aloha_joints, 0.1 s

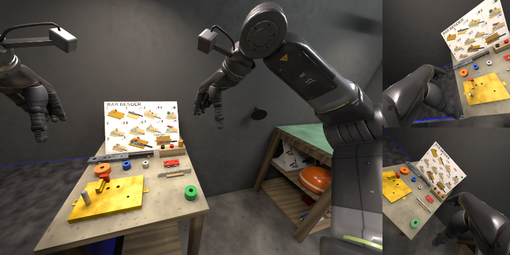R joints 147 58 -92 104 -81 98 -133, 423 -271 339, 0 0 -100, 100 0 0, 96, tips 15 -12 123, 21 106 124, 4 106 125, -13 107 122, -28 104 102. L joints 129 26 -81 83 85 -96 56, 534 95 327, 0 0 -100, -100 0 0, 96, tips 15 12 123, 21 -106 124, 4 -106 125, -13 -107 122, -28 -104 102. Torso joints 208. Base. Head -30 18. Camera 140 -49 467, 78 -47 -42, -49 -87 6
[2.258, 0.460, -1.411, 1.446, 1.481, -1.681, 0.977, 1.00, 0.015, 0.012, 0.123, 0.021, -0.106, 0.124, 0.004, -0.106, 0.125, -0.013, -0.107, 0.122, -0.028, -0.104, 0.102, 2.573, 1.005, -1.598, 1.818, -1.410, 1.704, -2.320, 1.00, 0.015, -0.012, 0.123, 0.021, 0.106, 0.124, 0.004, 0.106, 0.125, -0.013, 0.107, 0.122, -0.028, 0.104, 0.102, 0.208, 0.000, 0.000, 0.000, -0.516, 0.320]

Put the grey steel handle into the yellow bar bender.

[2.258, 0.454, -1.412, 1.441, 1.480, -1.681, 0.978, 1.00, 0.015, 0.012, 0.123, 0.021, -0.106, 0.124, 0.004, -0.106, 0.125, -0.013, -0.107, 0.122, -0.028, -0.104, 0.102, 2.572, 1.010, -1.599, 1.816, -1.411, 1.703, -2.325, 1.00, 0.015, -0.012, 0.123, 0.021, 0.106, 0.124, 0.004, 0.106, 0.125, -0.013, 0.107, 0.122, -0.028, 0.104, 0.102, 0.208, 0.025, 0.051, -0.059, -0.516, 0.320]
